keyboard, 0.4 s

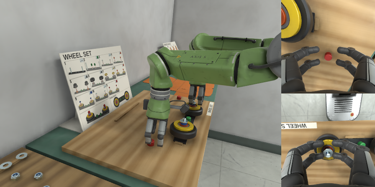R 260 307 778, 6 100 -3, -40 0 -92, 17, tips 18 -16 130, 18 17 131, -18 18 131, -18 -19 131. L 66 346 542, 0 100 0, -24 0 -97, 41, tips 18 29 131, 18 -28 131, -18 -28 130, -18 29 130. Base. Camera 387, 1 33 94, 100 -4 0

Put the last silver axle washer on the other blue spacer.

R> r1 z25 thumb 0 -11 1 index 0 10 0 middle 0 17 3 ring 0 -16 3 L> a1 f23 x14 thumb 0 -3 -1 index 0 6 -2 middle 0 5 -1 ring 0 -7 -1
